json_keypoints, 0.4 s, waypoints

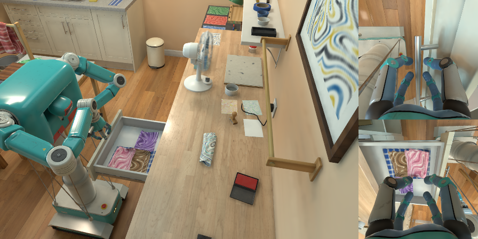R 344 -37 1038, 12 9 -99, -70 71 -2, 34, tips 0 -24 123, 24 0 123, 0 24 123, -24 0 123. L 205 149 804, 29 1 -96, 67 71 21, 32, tips 0 23 123, 23 0 123, 0 -22 123, -23 0 124. Base. Camera 925 -847 2011, -15 71 -69, 98 21 -1
{"right": {"points": [329.6, -48.2, 1157.1, 362.7, -56.3, 1038.9, 324.5, -17.7, 1038.0], "thumb": [0.0, -23.8, 123.4], "index": [24.2, 0.0, 123.4], "middle": [0.0, 23.9, 123.2], "ring": [-24.0, 0.0, 123.1]}, "left": {"points": [171.1, 147.8, 918.7, 222.9, 167.3, 809.1, 188.0, 130.6, 798.3], "thumb": [0.0, 23.0, 123.0], "index": [22.9, 0.0, 123.0], "middle": [0.0, -22.1, 122.6], "ring": [-22.6, 0.0, 123.8]}, "base": [0.0, 0.0, 0.000]}

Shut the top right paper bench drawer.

{"right": {"points": [327.8, -47.6, 1156.9, 362.7, -56.2, 1039.2, 324.8, -17.9, 1037.6], "thumb": [0.0, -23.7, 123.3], "index": [22.9, 0.0, 123.2], "middle": [0.0, 23.6, 123.1], "ring": [-23.4, 0.0, 123.1]}, "left": {"points": [167.8, 148.8, 899.0, 227.9, 168.0, 793.6, 193.1, 131.1, 780.1], "thumb": [0.0, 23.9, 123.1], "index": [23.7, 0.0, 123.1], "middle": [0.0, -22.3, 122.6], "ring": [-22.7, 0.0, 122.7]}, "base": [-0.1, 0.0, 0.000]}
